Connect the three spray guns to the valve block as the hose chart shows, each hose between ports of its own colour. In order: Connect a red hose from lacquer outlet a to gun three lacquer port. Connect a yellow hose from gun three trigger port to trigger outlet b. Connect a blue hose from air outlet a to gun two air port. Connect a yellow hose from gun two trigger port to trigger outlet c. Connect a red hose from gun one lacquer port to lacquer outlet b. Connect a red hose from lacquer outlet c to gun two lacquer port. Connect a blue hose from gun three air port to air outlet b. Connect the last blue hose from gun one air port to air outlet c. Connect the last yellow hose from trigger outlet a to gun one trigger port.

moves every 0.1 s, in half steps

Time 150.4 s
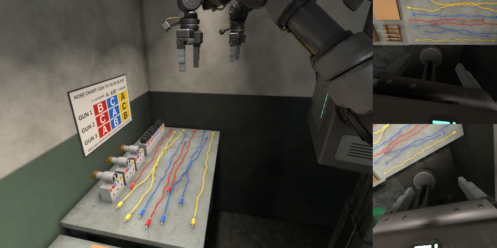C523 R562527518500600500543500590110e625462506 L502526435500600500543500591110e548471387

R500458500e502458501 L500458500e500458500
R500462500e501460504 L500462500e494458498
R501470498e502464509 L500470500e490460493
R501480498e502476507 L500480500e491472495
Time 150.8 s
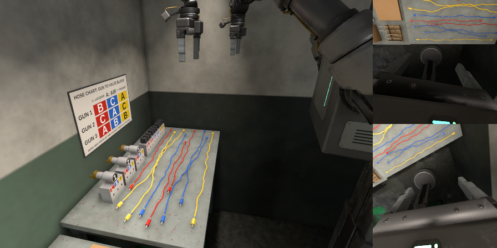C523 R563520518500600500543500591110e625454507 L502519435500600500543500590110e547463386

hold
hold
hold
hold
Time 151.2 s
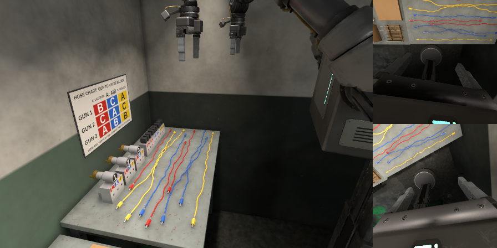C523 R562520518500600500543500591110e625452508 L502519435500600500543500591110e546461386

hold
R490514499502492499460 L504510499508502488460
R477534501507484498460 L508522502516504474460e447506455
R458558500509474498460 L504532501527504460460
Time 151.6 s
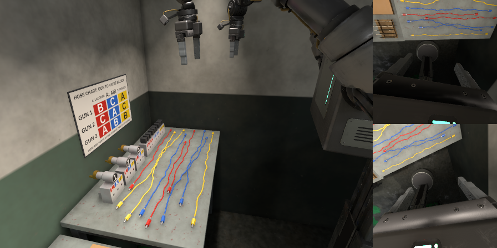C523 R560524519501600503536497593102e623453508 L504522436512599507543488589096e541462382

R445576496509468498500 L500532500536504448460
R436594489509460498460 L494526492548502437460
R432604484510456501460 L486516483557500434460
R435612474507456504460e437560523 L472504467563496437464
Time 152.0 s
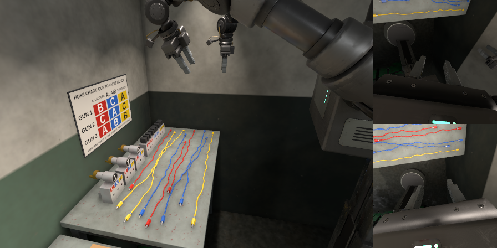C523 R547544517500600510507490599050e611461511 L502526434551577538530443577038e517475363

R437614465505456506466e438574532 L459496450563492444500
R442614458503460509500e442582533 L446498436560490453500
R445614452501462511500e445586530 L440504428558486461500
R448616445498466514500 L437514417555482470500
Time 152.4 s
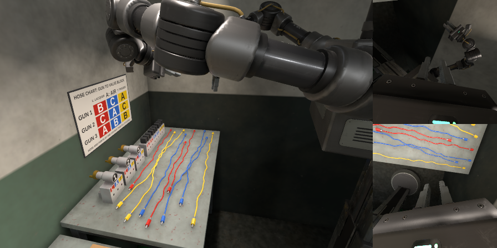C523 R536565509493599510483488598023e598477516 L493527423565542564505414551024e501502336

R450616437497468516500 L435524410552478478500
R450616429496474520500 L441540405550476488500
R454614424495478524500 L447554403545474495500
R455610420491488529500e462582503 L460568409543470504500
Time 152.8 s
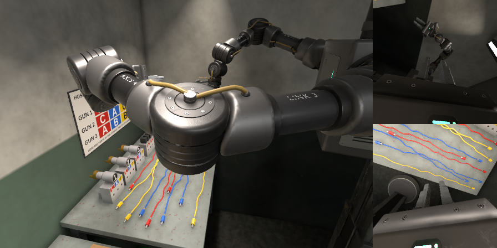C523 R524592493477597505465487593023e588494518 L479536402553507585490402514024e501531311

R457608420490496533500e466586502 L475580424540466514500
R458598429489508536500e470592502 L498590451533466522500
R459586440488520540500e478598504 L518592480529464528500
R459576456486534546500e484604504 L538588507529460529500
